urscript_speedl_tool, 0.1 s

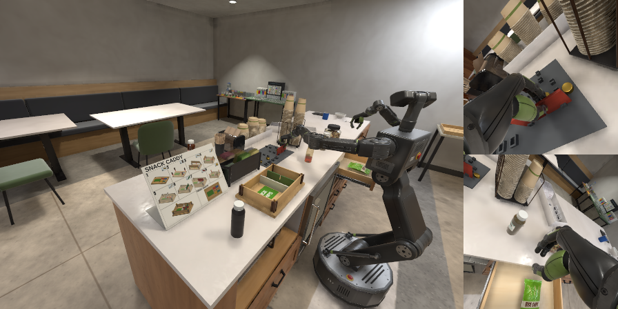R 1034 434 1534, 0 100 1, -53 0 85, 21, tips 15 29 124, 24 65 125, 7 65 125, -10 41 66, -21 40 59. L 470 626 1535, -8 99 6, 75 11 -65, 1, tips 15 -39 124, 24 -55 125, 7 -55 125, -10 -40 61, -21 -40 55. Base. Camera 888, 2 43 90, 100 -4 0

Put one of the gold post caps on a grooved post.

speedl(in_tool([0.000, 0.000, 0.000, 0.00, 0.00, 0.00]), a=5) # right
rq_move(199) # right
set_thumb([0.000, 0.000, 0.000]) # right
set_index([0.000, 0.000, 0.000]) # right
set_middle([0.000, 0.000, 0.000]) # right
set_ring([0.000, 0.000, 0.000]) # right
set_little([0.000, 0.000, 0.000]) # right
speedl(in_tool([0.000, -0.005, -0.040, 0.00, 0.00, 0.00]), a=5) # left
rq_move(255) # left
set_thumb([0.000, 0.000, 0.000]) # left
set_index([0.000, 0.000, 0.000]) # left
set_middle([0.000, 0.000, 0.000]) # left
set_ring([0.000, 0.000, 0.000]) # left
set_little([0.000, -0.006, -0.014]) # left
set_base([0.000, 0.000, 0.00])
